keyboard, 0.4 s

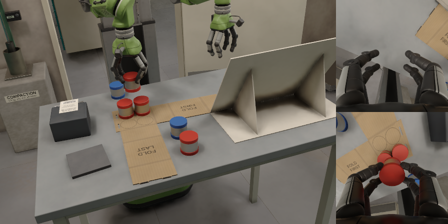R -165 494 1062, 0 100 1, -98 0 19, 35, tips 19 -25 146, 18 26 145, -18 26 146, -18 -26 146. L 176 495 1256, 0 100 0, -72 0 -70, 57, tips 19 36 146, 18 -36 146, -18 -37 146, -18 37 146. Base. Camera 635, -4 52 86, 100 8 0

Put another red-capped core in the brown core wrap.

R> a18 f19 s67 q10 x15 L> x1
